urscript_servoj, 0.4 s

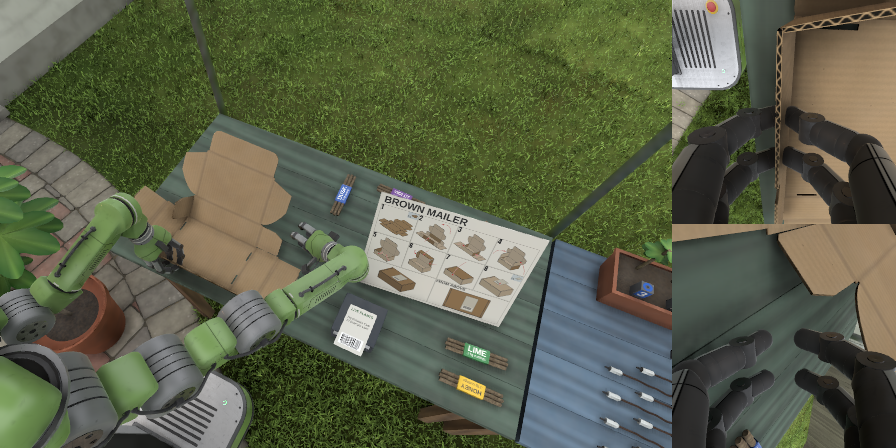R joints 26 36 23 13 85 -98 -90, 650 -244 47, 32 75 -58, 0 61 79, 16, tips 18 -16 147, 18 16 146, -18 16 147, -18 -16 146. L joints -18 -15 36 93 66 -143 -102, 415 46 56, 2 -18 -98, 100 0 2, 0, tips 18 5 145, 18 -6 146, -18 -8 143, -18 4 145. Torso joints 786. Base. Camera 201 -523 1079, 45 17 -88, 42 -91 3
servoj([0.4462, 0.6294, 0.4061, 0.2255, 1.4858, -1.7122, -1.5654]) # right
rq_move(223) # right
set_thumb([0.018, -0.016, 0.147]) # right
set_index([0.018, 0.016, 0.146]) # right
set_middle([-0.018, 0.016, 0.147]) # right
set_ring([-0.018, -0.016, 0.146]) # right
servoj([-0.3130, -0.2546, 0.6348, 1.6290, 1.1584, -2.5002, -1.7797]) # left
rq_move(255) # left
set_thumb([0.018, 0.005, 0.145]) # left
set_index([0.018, -0.006, 0.146]) # left
set_middle([-0.018, -0.008, 0.143]) # left
set_ring([-0.018, 0.004, 0.145]) # left
set_torso([0.786])
set_base([0.000, 0.000, 0.0000])

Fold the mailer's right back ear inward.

servoj([0.4331, 0.6548, 0.3604, 0.2443, 1.4771, -1.6526, -1.5978]) # right
set_index([0.018, 0.016, 0.147]) # right
set_middle([-0.018, 0.017, 0.147]) # right
set_ring([-0.018, -0.017, 0.146]) # right
servoj([-0.3127, -0.2556, 0.6410, 1.6232, 1.1670, -2.5090, -1.7717]) # left
set_thumb([0.018, -0.022, 0.128]) # left
set_index([0.018, 0.034, 0.112]) # left
set_middle([-0.018, 0.025, 0.121]) # left
set_ring([-0.018, -0.032, 0.118]) # left
set_torso([0.783])
set_base([0.000, 0.000, 0.0004])
